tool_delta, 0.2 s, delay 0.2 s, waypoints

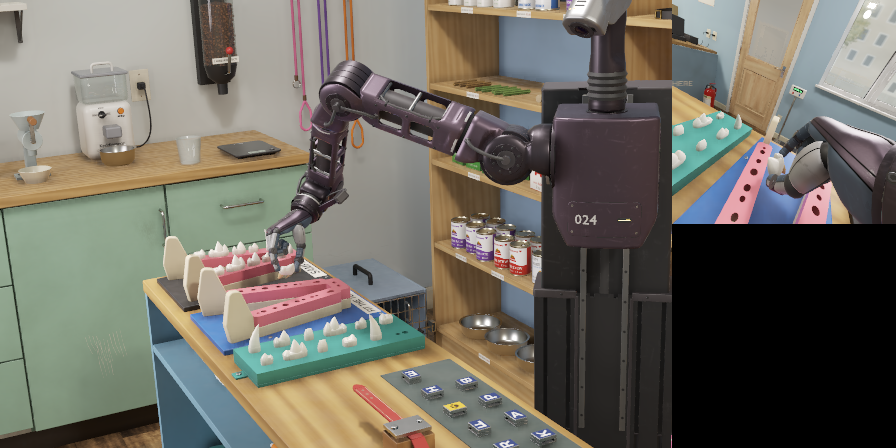R -126 594 1824, -1 90 -44, -85 -24 -46, 15, tips 13 20 105, 13 59 105, 5 37 57, -8 34 52, -18 33 47. Base. Camera 712, -1 27 96, 100 5 0

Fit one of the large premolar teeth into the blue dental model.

R510494507512539499486t501505499i501495499m500500500r500500500l500500500 B500500500
